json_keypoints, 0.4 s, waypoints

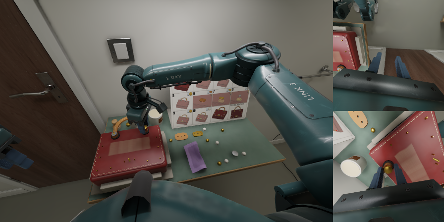R 421 21 115, 0 0 -100, -93 37 0, 30. L 306 350 173, 1 1 -100, 16 99 1, 39. Base. Head -10 43. Camera 111 -15 481, 72 -13 -68, -18 -98 0
{"right": {"points": [420.7, 21.2, 235.2, 444.0, 12.0, 115.2, 397.5, 30.7, 115.2]}, "left": {"points": [305.7, 348.9, 292.7, 311.1, 378.5, 172.9, 301.9, 320.6, 172.5]}, "base": [0.0, 0.0, 0.000], "head": [-0.176, 0.751]}

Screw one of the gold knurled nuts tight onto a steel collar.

{"right": {"points": [421.1, 22.2, 235.5, 429.4, 16.0, 115.5, 412.4, 26.9, 115.4]}, "left": {"points": [305.6, 349.4, 292.6, 311.0, 379.0, 172.8, 301.8, 321.1, 172.4]}, "base": [0.4, 0.4, 0.000]}
